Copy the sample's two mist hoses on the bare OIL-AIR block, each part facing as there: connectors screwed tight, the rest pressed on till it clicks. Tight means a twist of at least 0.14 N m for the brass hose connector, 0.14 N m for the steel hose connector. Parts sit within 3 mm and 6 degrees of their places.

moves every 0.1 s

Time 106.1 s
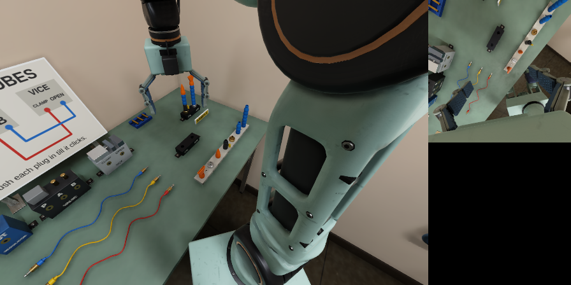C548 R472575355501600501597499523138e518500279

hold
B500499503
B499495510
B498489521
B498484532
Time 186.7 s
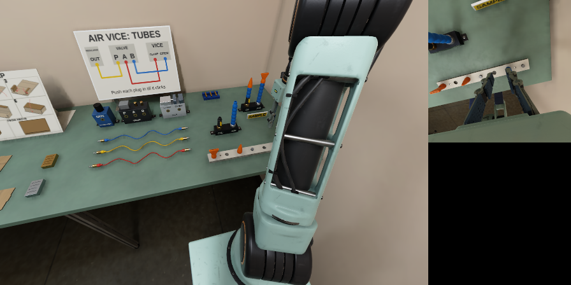C548 R566616382500600500598500522034e532510309

R525515485
R513508492
R504503497
hold
hold
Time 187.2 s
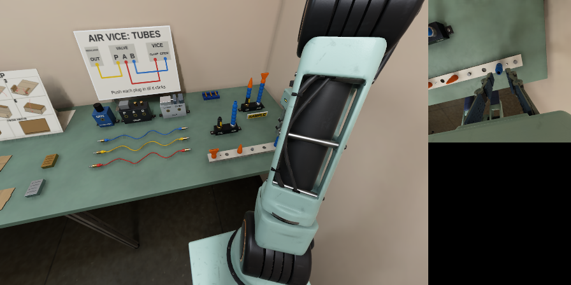C548 R572620378500600500598500522034e535510309

R499509501
R499519501
R499526501
R500527501
R500522500
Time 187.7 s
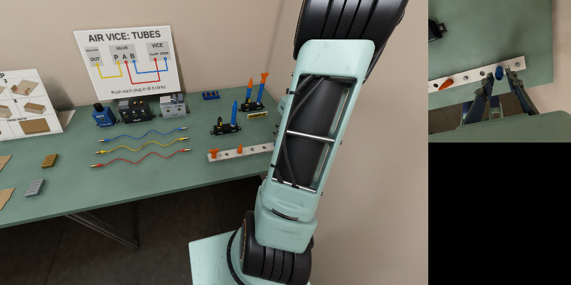C548 R572630378500600500598500522034e536513314

R500513500
R500505500
hold
hold
R500500500500500500466
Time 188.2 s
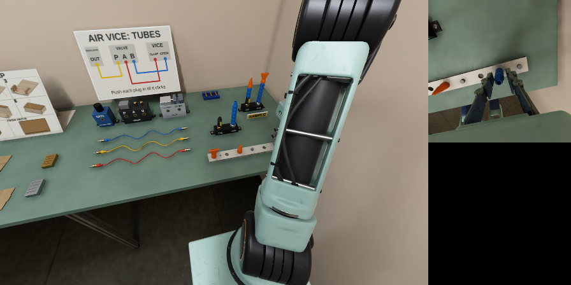C548 R572634378500600500598500522034e536514315

hold
hold
hold
hold
hold
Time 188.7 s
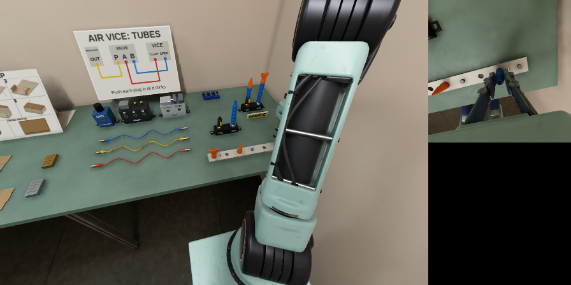C548 R572634378500600500598500522022e536514315

hold
hold
R499486500
R496472501
R485463506
R473464511
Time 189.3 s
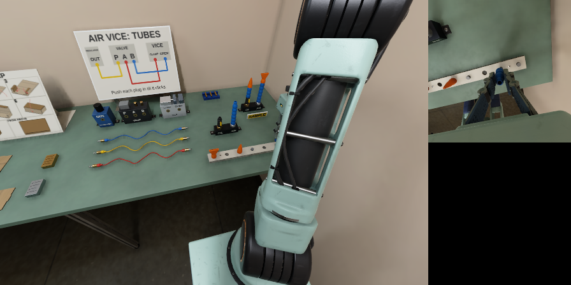C548 R569624380500600501598500522022e534511311

R464468514
R459473516
R457475517
R456475517
R456475517
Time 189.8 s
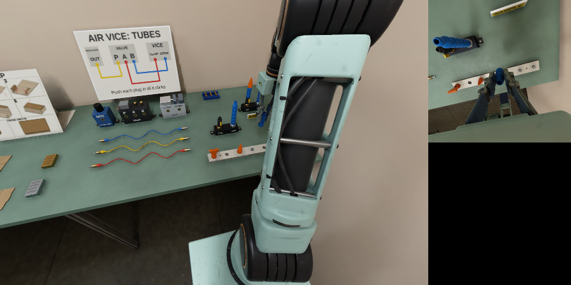C548 R547608388500600500598500522022e526509307

R457476517
R457476517
R456476517
R456476517
R457477517
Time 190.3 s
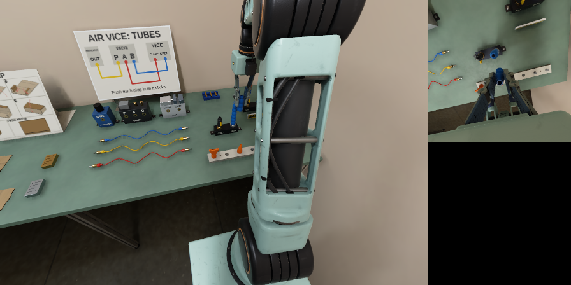C548 R524595398500600500598500522022e520510310

R456483518
R457493517
R470517512
R484538507
R495542503
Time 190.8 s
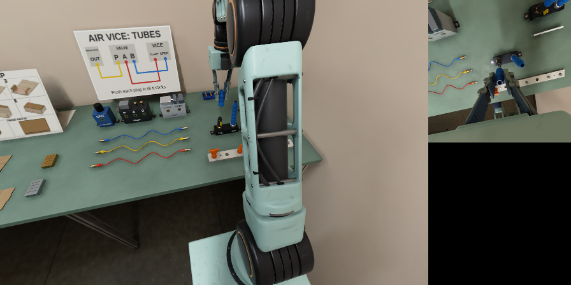C548 R506598405500600500598500522022e514515318

R499532500
R501517500
R501506500500500500500
hold
hold
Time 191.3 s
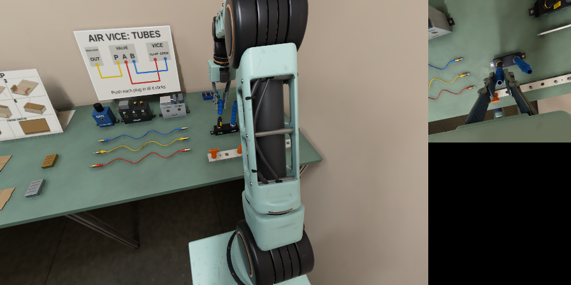C548 R506607405500600500598500522022e513516319

R500509500
R499518500
R499518500
R500512500
R500510499
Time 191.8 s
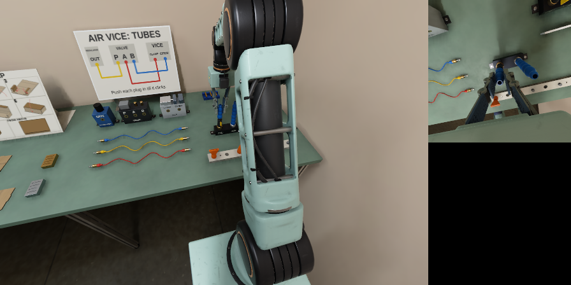C548 R505613405500600500598500522022e513517321

R500510500
R500509500
R500509499
R500513499
R500516499
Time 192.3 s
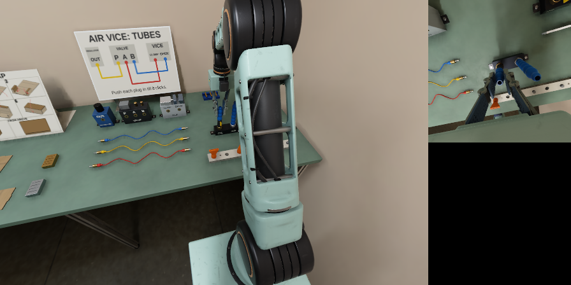C548 R505616405500600501598500522022e513518322

R500517499
hold
hold
R500507500
R500499500
R500497500
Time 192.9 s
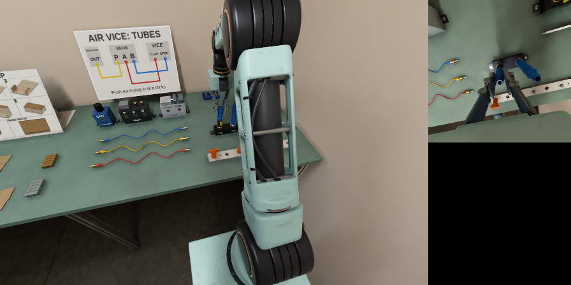C548 R505616405500600500598500522022e513518321

hold
hold
R500500500500500500500
hold
hold
hold
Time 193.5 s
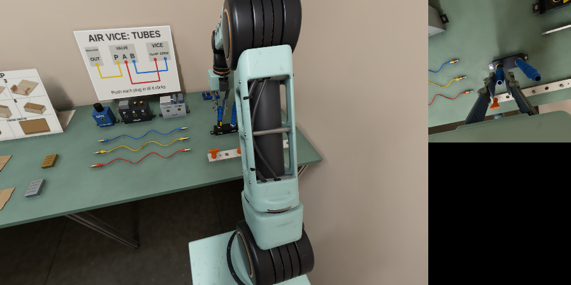C548 R505616405500600500598500522022e513518321

R500500500500500500512
hold
hold
hold
hold
hold
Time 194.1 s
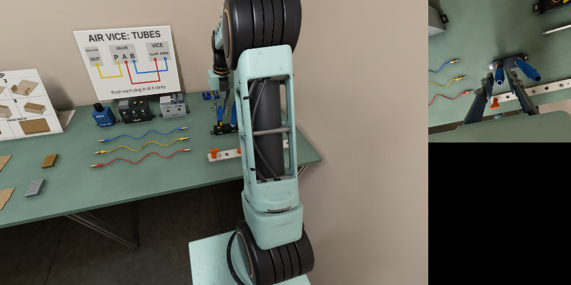C548 R505616405500600500598500522034e513518321

R500486500
R500470499
R502458496
R505459491
R513480480
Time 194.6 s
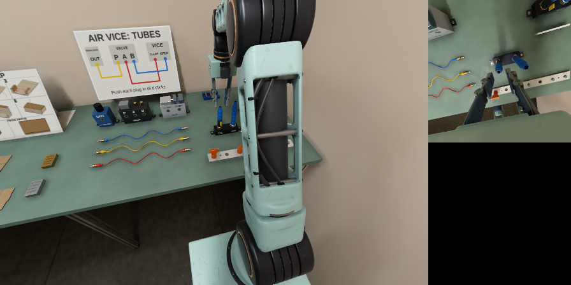C548 R506603404500600501598500522034e514514316

R520506469
R523523464
R522529464
R522532465
R522531466
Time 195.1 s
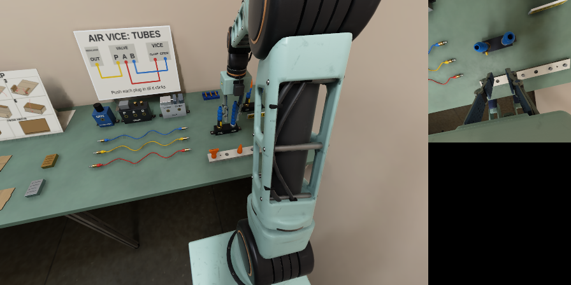C548 R518611385500600501598500522034e519507303

R521531466
R520530466499500500500
R517525472
R513518480
R507510489
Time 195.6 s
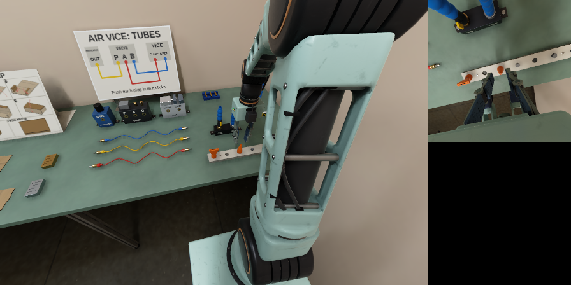C548 R527625370500600500598500522034e522504297

hold
R500500500
hold
R500501500
R499509501
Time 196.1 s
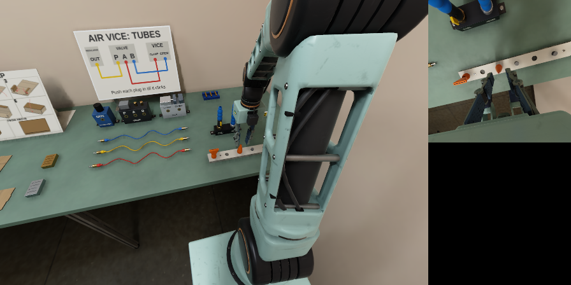C548 R528626369500600500598500522034e522504297

R498518502
R499525502
R500525501
R500520500
R500512500
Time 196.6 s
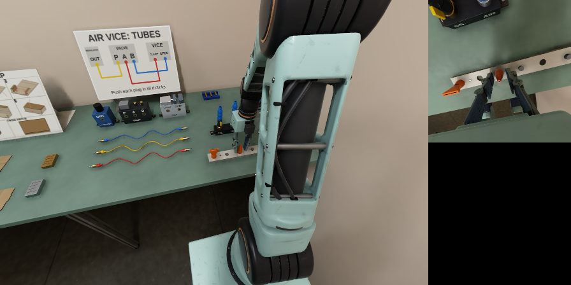C548 R528638369500600500597500522034e521507305

R500505500
R500502500
hold
R500500500500500500466
hold
hold
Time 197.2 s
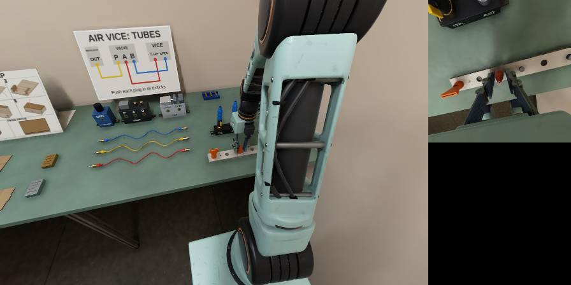C548 R528639369500600500598500522026e521508306

hold
hold
hold
hold
hold
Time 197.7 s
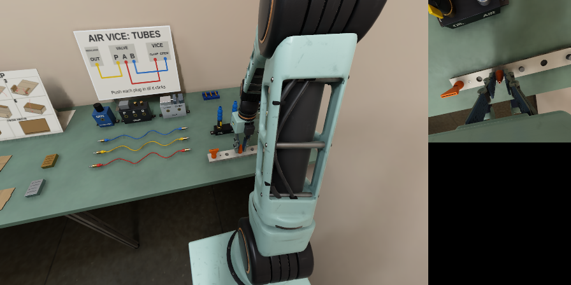C548 R528639369500600500598500522022e521508306

R500488500
R499476502
R494467509
R488463518
R484463525
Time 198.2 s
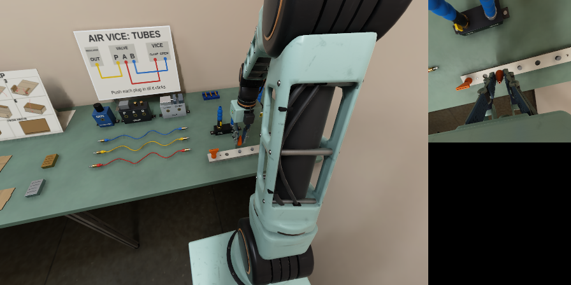C548 R525626373500600500598500522022e521506300

R483466527
R481469530
R480470531
R480471532
R480471532
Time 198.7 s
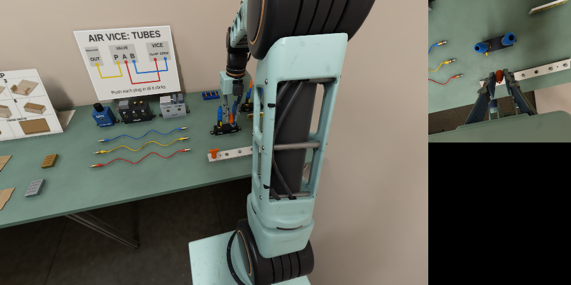C548 R516610387500600500598500522022e518508306

R480472532
R480475532
R483484527
R487492520
R493498511
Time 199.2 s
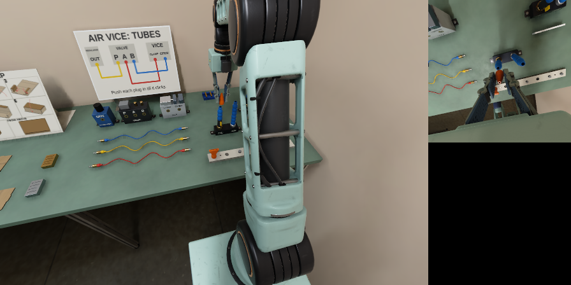C548 R506597404500600500598500522022e514515317

hold
R500500500
hold
R500502500
R500511501
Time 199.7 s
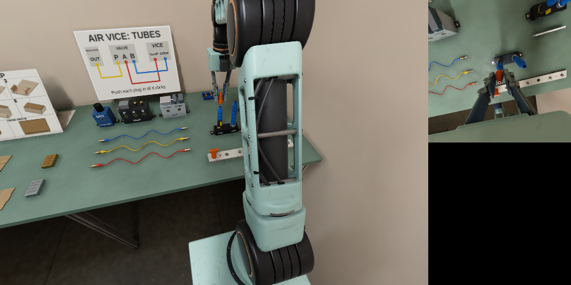C548 R505597405500600500598500522022e514515318

R501519501
R501519501
R500514500
R500510500
R500510499
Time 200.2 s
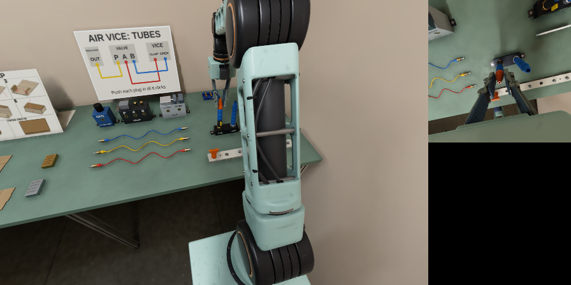C548 R505604405500600500598500522022e514516319

R500513499
R500516499
hold
R500512499
hold
hold
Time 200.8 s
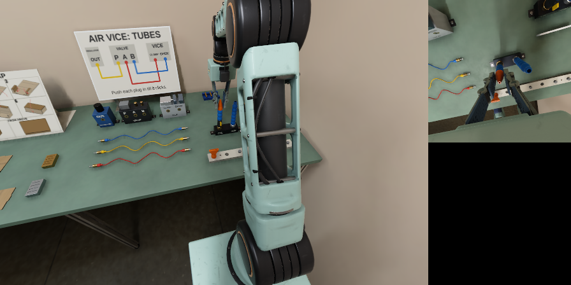C548 R505606406500600501598500522022e514516319

R500505500
R500498501
R500497501
hold
hold
R500500500
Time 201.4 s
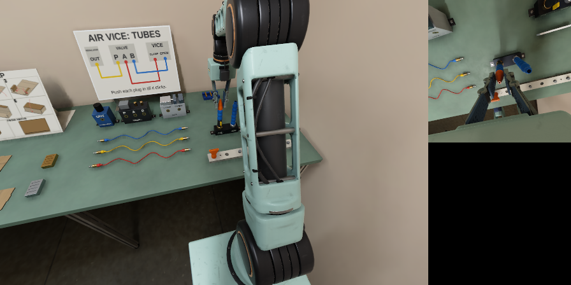C548 R505606405500600500598500522022e514516319

hold
hold
hold
R500500500500500500511
hold
hold
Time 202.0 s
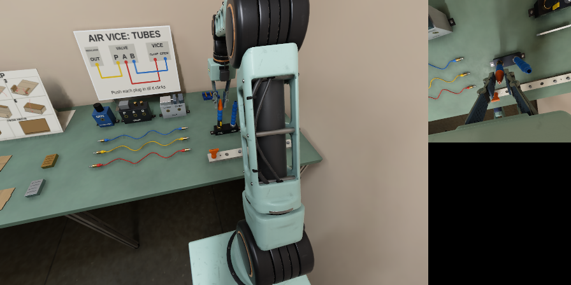C548 R505606405500600500598500522024e514516319

hold
hold
hold
R500486500500500500488
R500471500
R500460497500503500500
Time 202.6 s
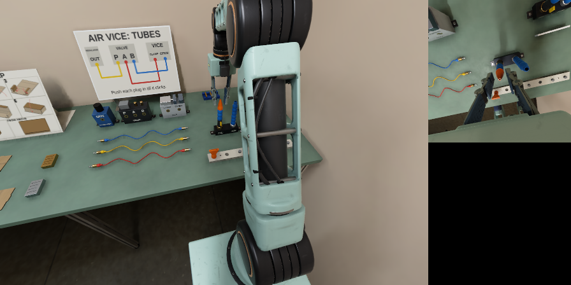C548 R505600405500600500598500522034e514515318

R499460492500508500500
R497480481500519500500
R495504471499530500500
R495523466499536500500
R495531466499536500500
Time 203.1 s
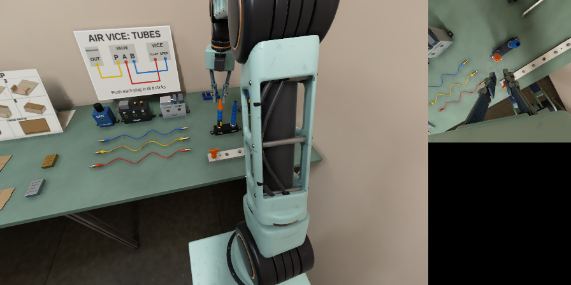C548 R504594394500600500598500481022e514509307

R495534465499536500500
R495535465500536500500
R495534465500536500500
R495534465499537500500
R495534466499537500500
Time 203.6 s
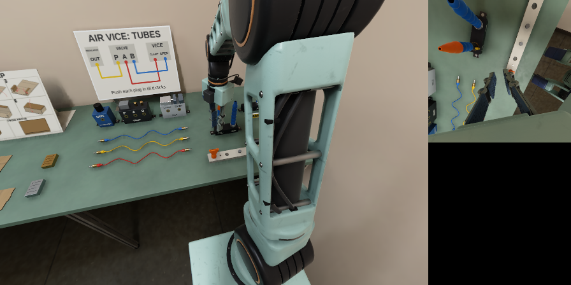C548 R501613375500600500564500424021e513505296

R495532467499535500500
R496527472499529500500
R497520479500521500500
R498510489500512500500
hold
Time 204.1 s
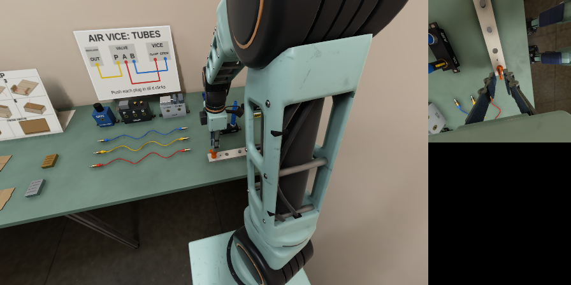C548 R499625362500600501523501403021e513503292

R500500500
hold
R500503500
R500514501
R499524501
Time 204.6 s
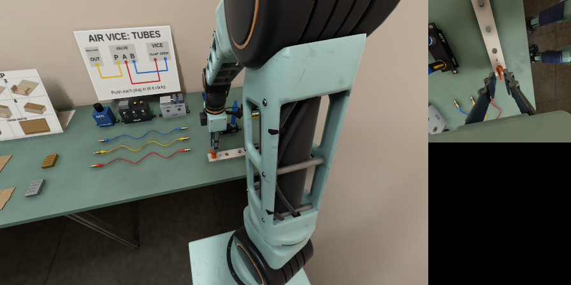C548 R499626362500600500523500403022e512504293

R499525501
R500518500
R500510500
hold
hold
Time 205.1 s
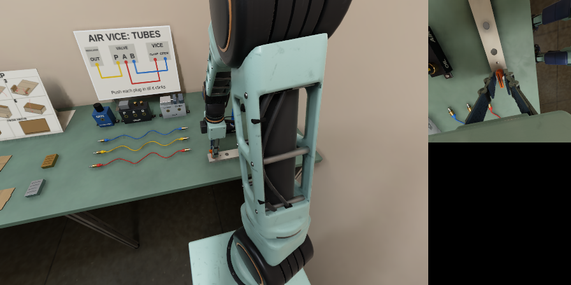C548 R498636363500600500523500403021e509506298

R500499500500500500478
hold
R500500500
hold
hold
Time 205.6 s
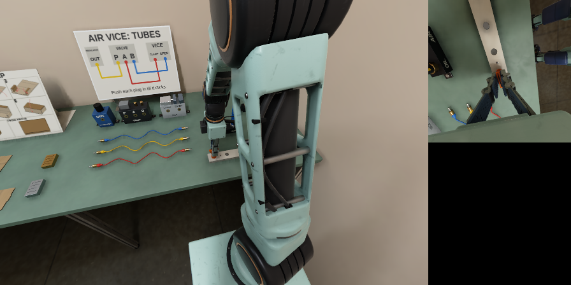C548 R498636363500600500523500403008e509506298

hold
hold
hold
R500488500
R501476502
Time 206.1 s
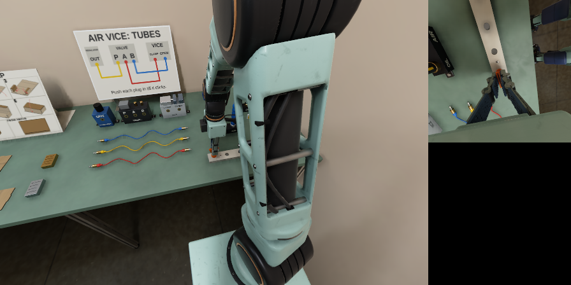C548 R498634362500600500523500403007e510506297

R505466509
R509462519
R514464527
R516468532
R518470535
